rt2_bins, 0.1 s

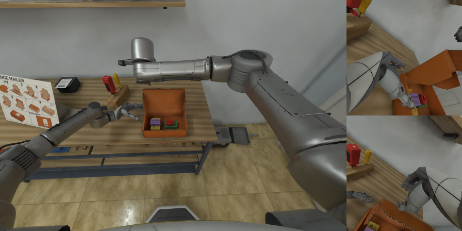R 724 92 1098, 9 0 -100, 100 -2 9, 43, tips 14 21 134, 25 81 136, 6 81 135, -11 81 131. L 683 170 898, -9 -97 -21, -98 6 17, 104, tips 9 10 133, 24 -108 136, 7 -113 135, -11 -113 131. Base. Head -3 50. Camera 134 -1 1505, 64 -3 -77, -5 -100 0

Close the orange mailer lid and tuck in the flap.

0 128 128 128 128 128 128 148 128 128 128 128 128 128 128 128 128 128 128 128 127 117 127 128 128 128 0 128 128 128 128 128 128 128 128 128 128 128 128 128 128 128 128 128
